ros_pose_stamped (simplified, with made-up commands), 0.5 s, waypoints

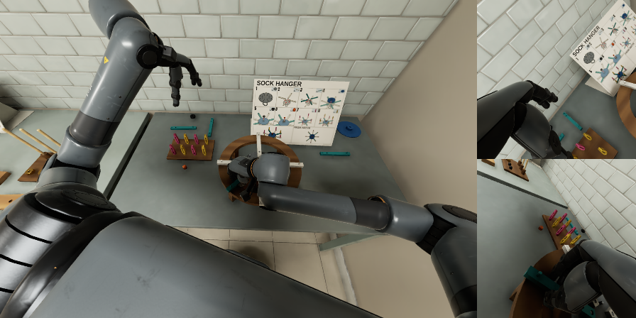R 380 125 922, 0 3 -100, 47 88 3, 15, tips 16 29 124, 25 60 125, 6 61 125, -14 43 56. L 499 339 1158, 1 0 -100, -100 1 -1, 96, tips 17 13 122, 29 -106 123, 6 -107 125, -13 -40 67. Base. Camera 118 25 1445, 55 20 -81, 35 -94 0
right_pose: {position: {x: 0.3799, y: 0.1246, z: 0.9223}, orientation: {x: -0.242, y: -0.970, z: -0.017, w: 0.003}}
right_gripper: {position: 0.0153}
right_thumb: {thumb_x: 0.0163, thumb_y: 0.0291, thumb_z: 0.1240}
right_index: {index_x: 0.0247, index_y: 0.0604, index_z: 0.1254}
right_middle: {middle_x: 0.0056, middle_y: 0.0613, middle_z: 0.1247}
right_ring: {ring_x: -0.0135, ring_y: 0.0427, ring_z: 0.0564}
left_pose: {position: {x: 0.4992, y: 0.3387, z: 1.1583}, orientation: {x: -0.703, y: 0.711, z: -0.001, w: 0.002}}
left_gripper: {position: 0.0960}
left_thumb: {thumb_x: 0.0168, thumb_y: 0.0130, thumb_z: 0.1218}
left_index: {index_x: 0.0291, index_y: -0.1060, index_z: 0.1235}
left_middle: {middle_x: 0.0056, middle_y: -0.1069, middle_z: 0.1246}
left_ring: {ring_x: -0.0131, ring_y: -0.0400, ring_z: 0.0669}
base: {forward: 0.0000, left: 0.0000, turn_left: 0.000}

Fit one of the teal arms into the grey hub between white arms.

right_pose: {position: {x: 0.3798, y: 0.1248, z: 0.9225}, orientation: {x: -0.243, y: -0.970, z: -0.021, w: -0.004}}
right_gripper: {position: 0.0251}
right_thumb: {thumb_x: 0.0163, thumb_y: 0.0260, thumb_z: 0.1240}
right_index: {index_x: 0.0258, index_y: 0.0692, index_z: 0.1249}
right_middle: {middle_x: 0.0056, middle_y: 0.0668, middle_z: 0.1247}
right_ring: {ring_x: -0.0134, ring_y: 0.0411, ring_z: 0.0636}
left_pose: {position: {x: 0.4993, y: 0.3385, z: 1.1585}, orientation: {x: -0.703, y: 0.711, z: -0.001, w: 0.002}}
left_thumb: {thumb_x: 0.0168, thumb_y: 0.0126, thumb_z: 0.1220}
left_index: {index_x: 0.0291, index_y: -0.1059, index_z: 0.1235}
left_ring: {ring_x: -0.0130, ring_y: -0.0401, ring_z: 0.0673}
